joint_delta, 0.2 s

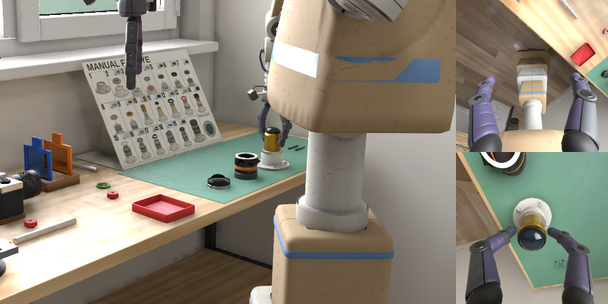R joints 19 103 -101 87 -9 16 144, 28 -674 76, 0 1 -100, 51 -86 -1, 54, tips 0 -36 146, 0 35 146. L joints 124 -13 -104 78 -74 36 -87, 347 -13 351, 0 0 -100, 0 -100 0, 126, tips 0 75 146, 0 -74 147. Torso joints 574. Base. Camera 260 1179 546, -6 -96 -26, -100 5 3

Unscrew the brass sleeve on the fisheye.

R508480491486498491557501t500500500i500500500 B500500500
